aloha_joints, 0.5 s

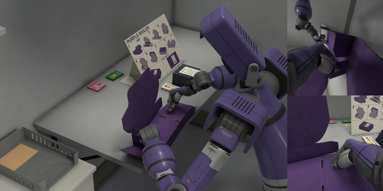R joints 63 59 -50 119 34 -57 92, 522 -176 46, 14 51 -85, 92 -39 -8, 0, tips 14 42 125, 21 50 125, 4 51 125, -12 51 121. L joints 45 41 -24 120 63 -56 -78, 497 106 59, 70 -11 -70, 16 99 1, 0, tips 19 -40 124, 21 -52 126, 5 -50 123, -11 -42 116. Torso joints 374. Base. Camera -322 1396 1273, 45 -71 -54, -85 -53 0
[0.779, 0.722, -0.422, 2.103, 1.093, -0.980, -1.359, 0.00, 0.019, -0.040, 0.124, 0.021, -0.052, 0.126, 0.005, -0.050, 0.123, -0.011, -0.042, 0.116, 1.098, 1.032, -0.865, 2.080, 0.592, -1.001, 1.612, 0.00, 0.014, 0.042, 0.125, 0.021, 0.050, 0.125, 0.004, 0.051, 0.125, -0.012, 0.051, 0.121, 0.374, 0.000, 0.000, 0.000]

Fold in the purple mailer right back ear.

[0.785, 0.711, -0.436, 2.054, 1.115, -0.991, -1.367, 0.00, 0.019, -0.074, 0.106, 0.019, -0.031, 0.115, 0.005, -0.045, 0.120, -0.013, -0.049, 0.122, 1.015, 0.878, -0.880, 2.215, 0.189, -1.405, 2.008, 0.00, 0.015, 0.044, 0.124, 0.022, 0.051, 0.125, 0.004, 0.051, 0.125, -0.012, 0.051, 0.122, 0.375, 0.000, 0.000, 0.000]
